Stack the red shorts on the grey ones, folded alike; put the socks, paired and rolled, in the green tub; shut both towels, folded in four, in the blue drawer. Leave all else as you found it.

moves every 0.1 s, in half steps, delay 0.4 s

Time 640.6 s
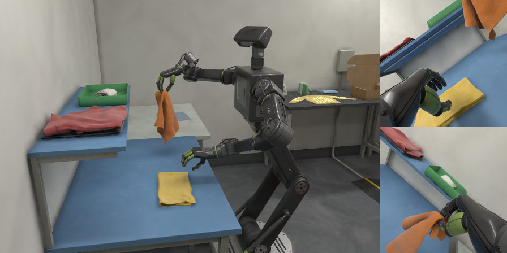C519 R463592680471595490410469469007t515535625i521558626m504558625r488552622l473554609e500585763 L496667604443582507582557496036t514479624i521427625m504427625r487427622l472425609e580606543

hold
hold
hold
hold
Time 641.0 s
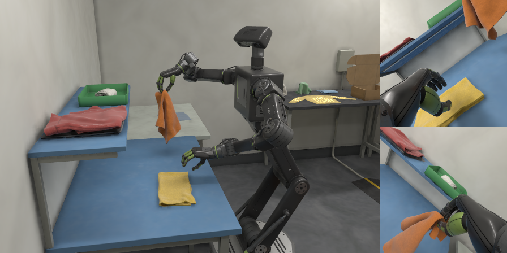C519 R463592680471595490410469469007t515535625i521558626m504558625r488552622l473554609e500585763 L496667604443582507582557496036t514479624i521427625m504427625r487427622l472425609e580606543

hold
hold
hold
hold
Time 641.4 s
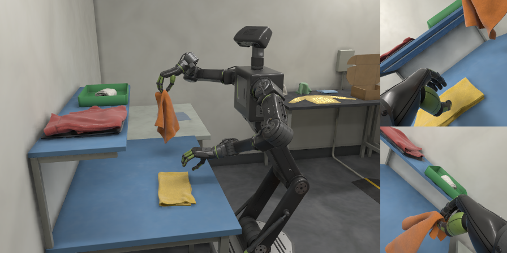C519 R463592680471595490410469469007t515535625i521558626m504558625r488552622l473554609e500585763 L496667604443582507582557496036t514479624i521427625m504427625r487427622l472425609e580606543

hold
hold
hold
hold
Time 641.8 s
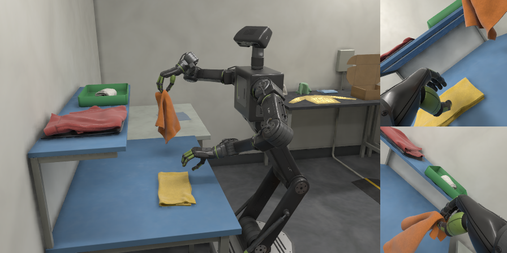C519 R463592680471595490410469469007t515535625i521558626m504558625r488552622l473554609e500585763 L496667604443582507582557497036t514479624i521427625m504427625r487427622l472425609e580606543

hold
hold
hold
hold
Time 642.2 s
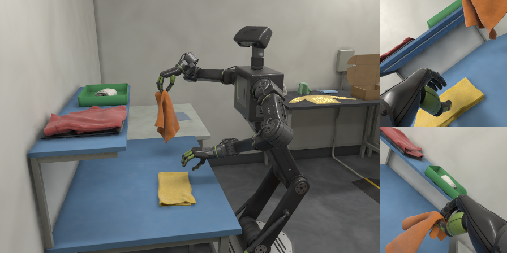C519 R463592680471595490410469469007t515535625i521558626m504558625r488552622l473554609e500585763 L496667604443582507582557497036t514479624i521427625m504427625r487427622l472425609e580606543

hold
hold
hold
hold
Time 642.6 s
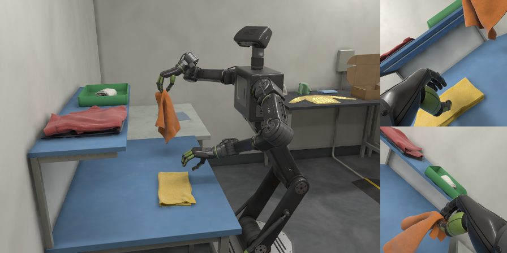C519 R463592680471595490410469469007t515535625i521558626m504558625r488552622l473554609e500585763 L496667604443582507582557497036t514479624i521427625m504427625r487427622l472425609e580606543

hold
hold
hold
hold
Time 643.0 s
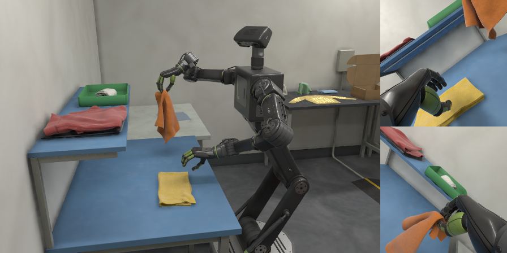C519 R463592680471595490410469469007t515535625i521558626m504558625r488552622l473554609e500585763 L496667604443582507582557496036t514479624i521427625m504427625r487427622l472425609e580606543

hold
hold
hold
hold
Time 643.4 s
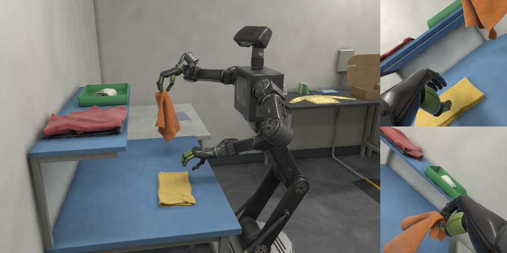C519 R463592680471595490410469469007t515535625i521558626m504558625r488552622l473554609e500585763 L496667604443582507582557497036t514479624i521427625m504427625r487427622l472425609e580606543

hold
hold
hold
hold
hold
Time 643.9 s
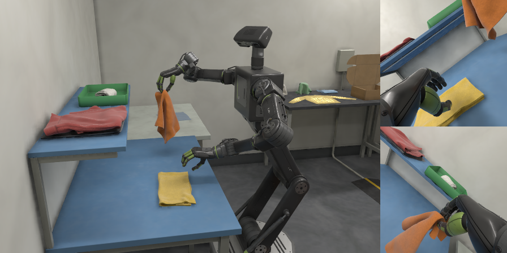C519 R463592680471595490410469469007t515535625i521558626m504558625r488552622l473554609e500585763 L496667604443582507582557497036t514479624i521427625m504427625r487427622l472425609e580606543

hold
R500498497498510499500 L494482505511494498500
R495500494497518500500 L484468508522490494500t501501500m500499500r500499500l500499500
R491502491497522500500 L481464509527488493500
R493504490497522498500 L480466510526486494500i500499500
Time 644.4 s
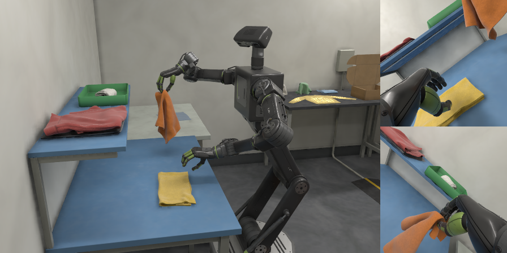C519 R463592680471595490410469469007t515535625i521558626m504558625r488552622l473554609e500585763 L496667604443582507582557497036t514479624i521427625m504427625r487427622l472425609e580606543

R494502491497522498500 L481466513526486494500
R493502493497522498500 L481466516526488494500t500501500l500499500
R493502493496524499500 L483466517526488494500
R494504491497524500500e491482469 L483466520525488493500t500501500i500499500m500499500r500499500
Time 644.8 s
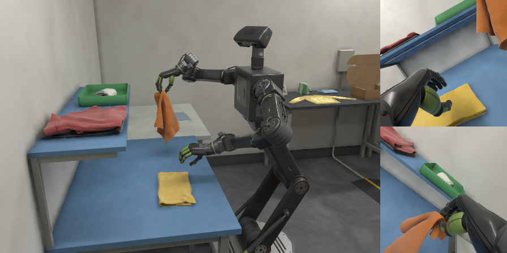C519 R461593678470595492407469482007t515535625i521558626m504558625r488552622l473554609e498585759 L492661606445582516584553512037t515479624i521427625m504426625r487426622l472424609e580605543

R493504490498522499500t501503500e493470475 L483466520525486493500
R491502491497522498500e495468476 L485468521526486494500t500501500l500499500
R493502493496522499500e496468478 L486468522526488494500
R493504493496522499500r500499500l500499500e498468476 L487470525526488494500
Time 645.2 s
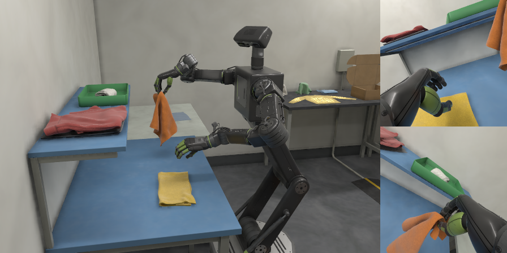C519 R459594676471595495404471500007t514535625i521557626m504558625r488552622l473554609e495584752 L488655609447581527584545530038t515480624i521426625m504426625r487426622l472423609e576606543

R493504493497522498500e497472473 L487468525524486498500
R493502493497522498500m500499500e498470472 L488468526523484502500
R493502493497522498500e500470473 L491470530521482508500
R493502493496522499500t501504499e501470471 L491474533519480511500
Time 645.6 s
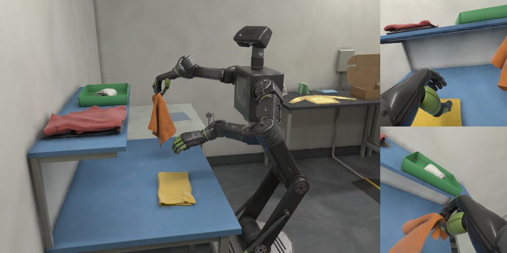C519 R457596673471596497405472516007t514535625i521557626m504558625r488552622l473554609e494577746 L484648614448577538582533546040t515481624i521426625m504425625r487425622l472423609e572606544

R493502493496522499500e501472471 L490472535518480513500
R493502493497522498500e502472470 L490470537518480513500
R493504493497522498500e503474465 L491472540518480513500
R493504493496522499500e505476466 L490472542518480513500e447542550
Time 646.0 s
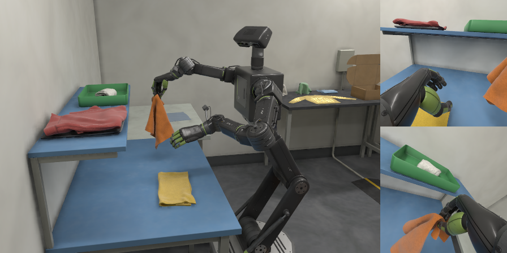C519 R455597671473596500409474533007t514535625i521557626m504557625r488551622l472553609e493571740 L481641620441568543575526562040t515481624i521426625m504425625r487425622l472423609e565611547

R491502491496522499500e505478466 L490472545518478513500e445542556
R491500491497522498500e506478465 L490474547518478513500
R493502493498522499500e507478463 L490474547518480513500
R493502493498522499500e507480463 L491474550517480514500e462550581
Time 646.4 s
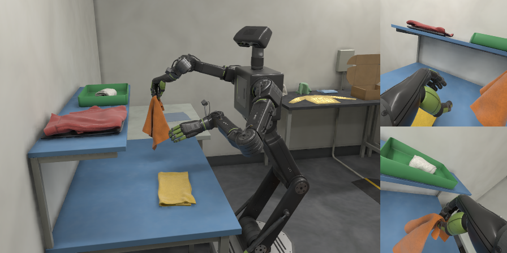C519 R453598669474597502416476548006t513536625i521557626m504557626r488551622l472553609e494564734 L478635628428556542562522575040t515481624i521426625m504425625r487425622l472423609e556620555

R493502493496522499500e509482464 L491474550517480514500e475560596
R493502493496522499500e510484463 L491474553518480513500e487566604
R493504493497522498500e509486460 L492474556518480513500e491560612
R494502491497522498500e510486458 L493474557518478513500e489544611
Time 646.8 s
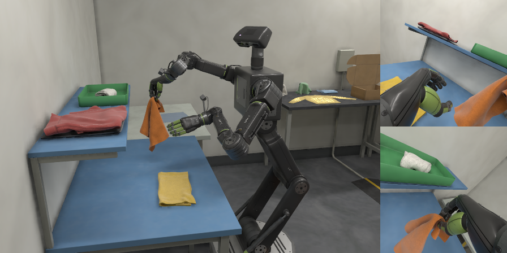C519 R451599667476597504425478562006t513536625i521557626m504557626r488551622l472553609e495559726 L475629637417542537547516587040t515481624i521425625m504425625r487425622l472423609e545629569

R493502490496522499500e509490460 L492474559518478513500e494534611
R491502491496522499500e506502460 L493476554516482512500e503528606
R491502491497522498500 L497486535510490507500e506518566
R494504491498522499500e500526463
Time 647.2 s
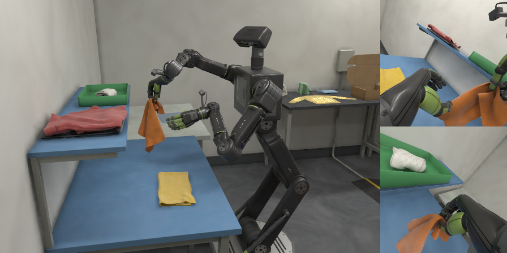C519 R449601665478597505437482575006t513536625i521557626m504557626r488551622l472553609e497555718 L472623649409530528531508595040t515481624i521425625m504425625r487425622l472423609e541643591

R494504488497522500500e497534463 L503498500500500503500
R494504488497520500500 L502498497
R496500495498512499500 L501498498500500500500
hold
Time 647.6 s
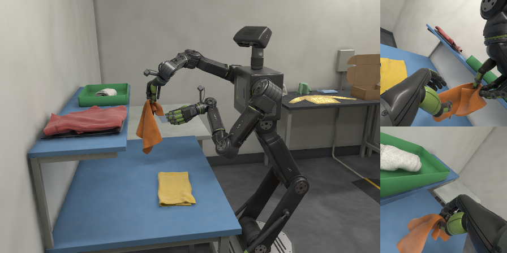C519 R446601663480598506450485585006t513536625i521557626m504557626r488551622l472553609e499555710 L471619658404522520520500598040t515481624i521425625m504425625r487425622l472423609e541648612

hold
hold
hold
hold
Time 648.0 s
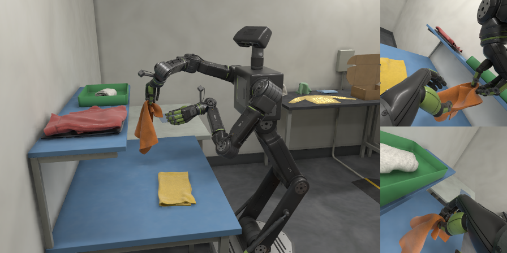C519 R445602661482598507460486591006t513536625i521557626m504557626r488551622l472553609e499560703 L471619657404521520520500598040t515481624i521425625m504425625r487425622l472423609e541649612

R503496500
hold
hold
hold
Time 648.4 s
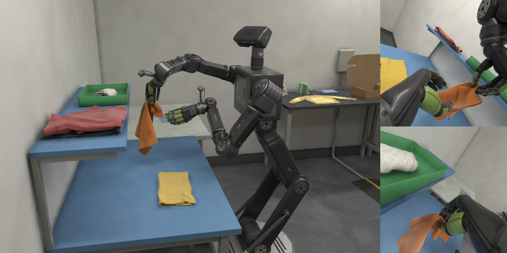C519 R445602661482598507460486591006t513536625i521557626m504557626r488551622l472553609e499560703 L471619657404521520520500598040t515481624i521425625m504425625r487425622l472423609e541649612

hold
hold
hold
hold
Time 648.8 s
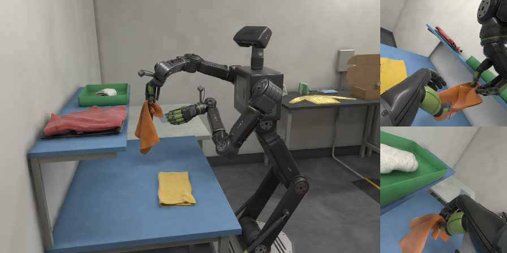C519 R445602661482598507460486591006t513536625i521557626m504557626r488551622l472553609e499560703 L471619657404521520520500598040t515481624i521425625m504425625r487425622l472423609e541649612

hold
hold
hold
hold
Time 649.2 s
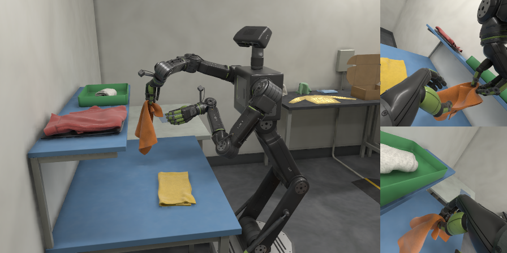C519 R445602661482598507460486591006t513536625i521557626m504557626r488551622l472553609e499560703 L471619657404521520520500598040t515481624i521425625m504425625r487425622l472423609e541649612

hold
hold
hold
hold
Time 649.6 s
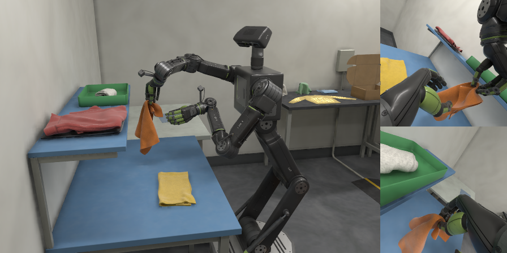C519 R445602661482598507460486591006t513536625i521557626m504557626r488551622l472553609e499560703 L471619657404521520520500598040t515481624i521425625m504425625r487425622l472423609e541649612

hold
hold
hold
hold
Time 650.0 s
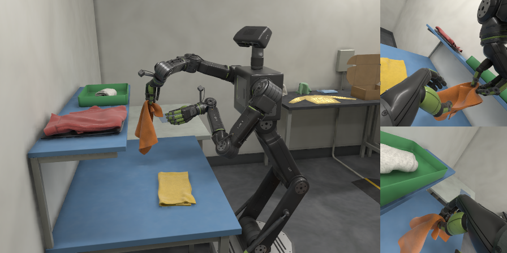C519 R445602661482598507460486591006t513536625i521557626m504557626r488551622l472553609e499560703 L471619657404521520520500598040t515481624i521425625m504425625r487425622l472423609e541649612

hold
hold
hold
hold
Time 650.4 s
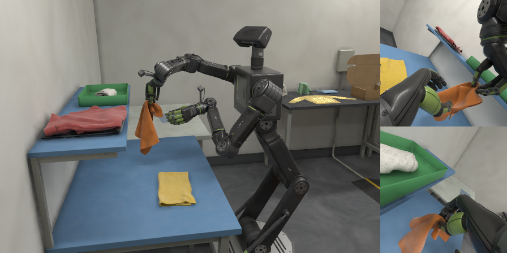C519 R445602661482598507460486591006t513536625i521557626m504557626r488551622l472553609e499560703 L471619657404521520520500598040t515481624i521425625m504425625r487425622l472423609e541649612

hold
hold
hold
hold
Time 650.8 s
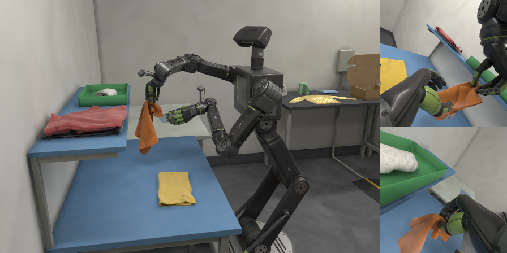C519 R445602661482598507460486591006t513536625i521557626m504557626r488551622l472553609e499560703 L471619657404521520520500598040t515481624i521425625m504425625r487425622l472423609e541649612

hold
hold
hold
hold
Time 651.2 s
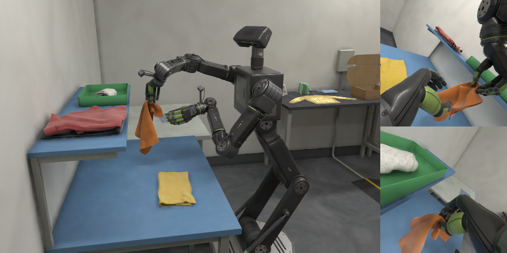C519 R445602661482598507460486591006t513536625i521557626m504557626r488551622l472553609e499560703 L471619657404521520520500598040t515481624i521425625m504425625r487425622l472423609e541649612

hold
hold
hold
hold
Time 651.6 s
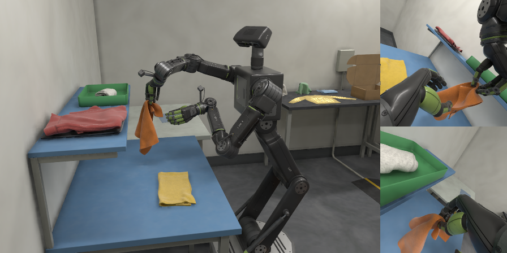C519 R445602661482598507460486591006t513536625i521557626m504557626r488551622l472553609e499560703 L471619657404521520520500598040t515481624i521425625m504425625r487425622l472423609e541649612

hold
hold
hold
hold
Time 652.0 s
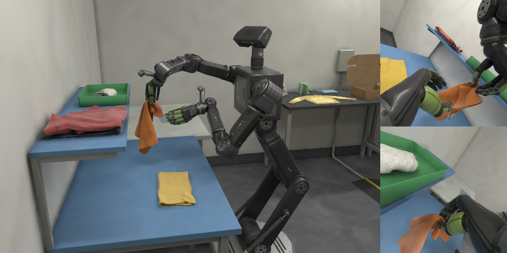C519 R445602661482598507460486591006t513536625i521557626m504557626r488551622l472553609e499560703 L471619657404521520520500598040t515481624i521425625m504425625r487425622l472423609e541649612

hold
hold
hold
hold
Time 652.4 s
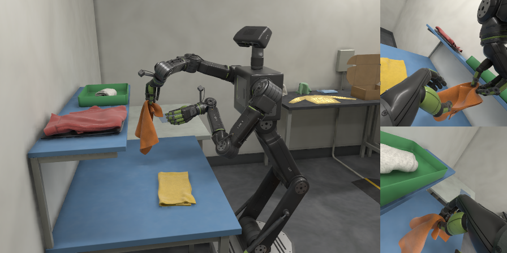C519 R445602661482598507460486591006t513536625i521557626m504557626r488551622l472553609e499560703 L471619657404521520520500598040t515481624i521425625m504425625r487425622l472423609e541649612

hold
hold
hold
hold
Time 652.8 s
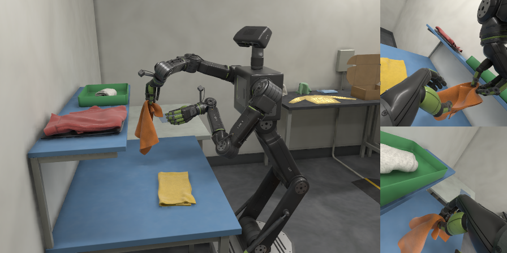C519 R445602661482598507460486591006t513536625i521557626m504557626r488551622l472553609e499560703 L471619657404521520520500598040t515481624i521425625m504425625r487425622l472423609e541649612

hold
hold
hold
hold
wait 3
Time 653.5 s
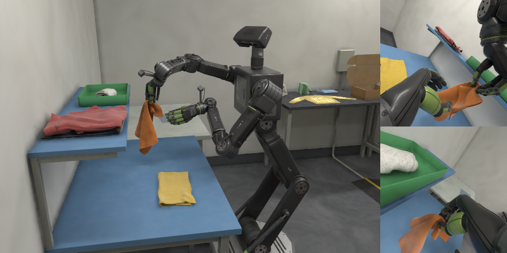C519 R445602661482598507460486591006t513536625i521557626m504557626r488551622l472553609e499560703 L471619657404521520520500598040t515481624i521425625m504425625r487425622l472423609e541649612

hold
hold
hold
hold
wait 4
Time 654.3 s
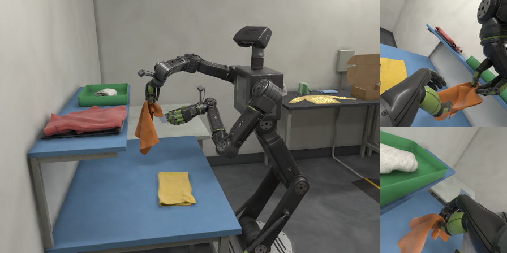C519 R445602661482598507460486591006t513536625i521557626m504557626r488551622l472553609e499560703 L471619657404521520520500598040t515481624i521425625m504425625r487425622l472423609e541649612

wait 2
L497500518500498503500e504504525
L490502535501496506500e500502542
L486504539501494506500e484490533
L484502533501494506500e472478519
L482502522502494504500e472478512
L481502513502494504500t500499500e476480510
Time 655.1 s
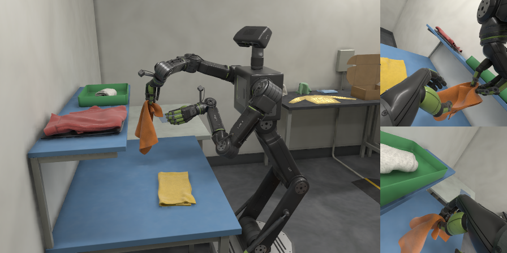C519 R445602660482598507460486591006t513536625i521557626m504557626r488551622l472553609e499560703 L470619658404520519520500598040t515481624i521425625m504425625r487425622l472423609e541649614

L477502508499494504500t500500501e474478506
L473500507499494504500l500501500e470474503
L468500504500494503500t500495500i500502500m500501500e469470502
L468500499500494503500t500499500i500501500e472470502
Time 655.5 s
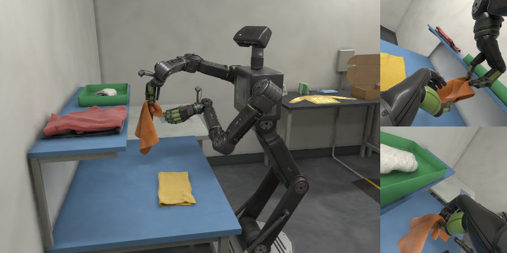C519 R445602661482598507460486591006t513536625i521557626m504557626r488551622l472553609e499560703 L466620665402516515515500599040t515481624i521425625m504425625r487425622l472423609e537646619

L481500499502496501500e483480500
L496500499500498500500t500502500i500499500
Lt500502500
L503496500500500500500t500499500r500503500l500502500
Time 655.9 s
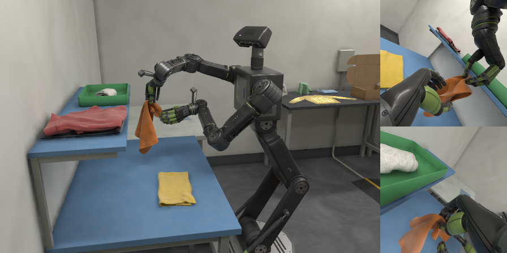C519 R445602661482598507460486591006t513536625i521557626m504557626r488551622l472553609e499560703 L460620666401513510510500599039t515480625i521426625m504425625r487425622l472423609e531640621

L503496500t500495499i500502500m500501500
Lt500498500m500502500l500502500
Lt500496499m500501500
Lt500499500i500503500m500504500r500503500l500503500
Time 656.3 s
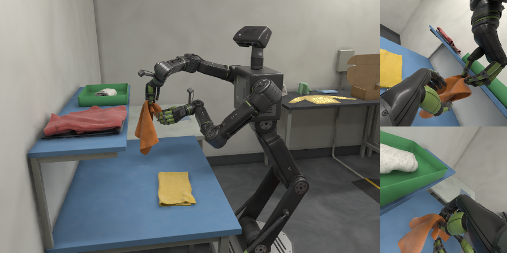C519 R445602661482598507460486591006t513536625i521557626m504557626r488551622l472553609e499560703 L457621666401512508508500600039t515480624i521426625m504426625r487425622l472423609e528638621

Lt500497500i500501500m500501500
Lt500500501i500503500m500503500r500502500
Lt500498500i500501500m500501500
Lt500498500i500504500m500504500r500502500l500503500
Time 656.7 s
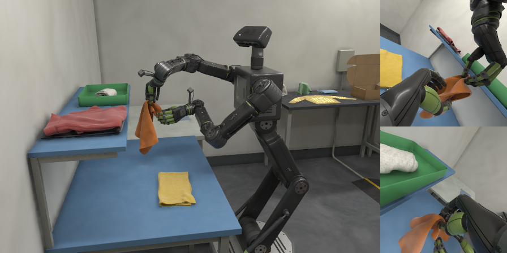C519 R445602661482598507460486591006t513536625i521557626m504557626r488551622l472553609e499560703 L457621666401512508508500600034t515477624i521428625m504428625r487428622l472425609e528638621

Lt500497499i500501500m500501500
Lt500493499i500503500m500501500
Lt500499500i499500500
Lt500496500i500503500m500501500
